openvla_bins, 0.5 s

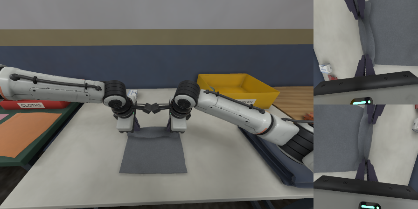R 60 108 541, -9 52 85, 1 -85 53, 8. L -92 107 543, 9 52 85, 0 85 -53, 4. Base. Head 0 35. Camera 450, 0 -81 -58

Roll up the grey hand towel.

128 123 120 172 129 127 8 128 123 120 172 128 128 2 128 128 128 128 128
